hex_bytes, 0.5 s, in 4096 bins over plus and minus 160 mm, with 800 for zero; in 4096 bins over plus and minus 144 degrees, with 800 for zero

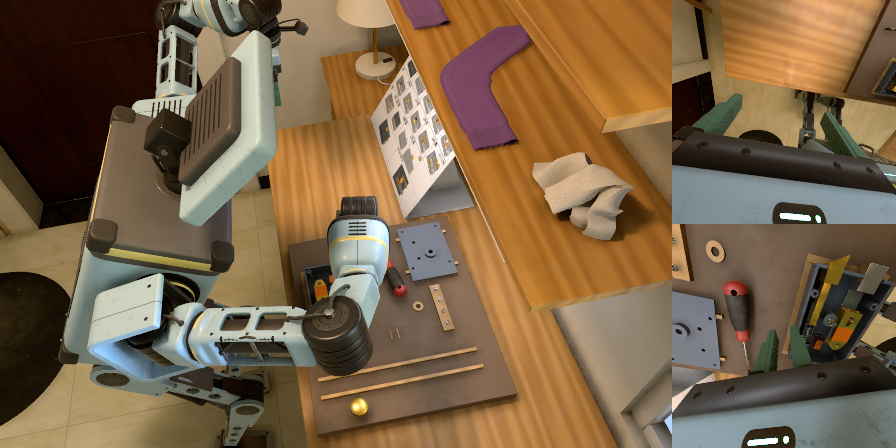R -14 1055 707, 0 100 0, -82 0 -58, 18. L -208 828 1111, 0 100 0, 13 0 -99, 110. Base. Camera 1152, -6 78 63, 100 7 0

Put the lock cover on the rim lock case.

8F32758328028025DCA3C800800800800800800000800800800
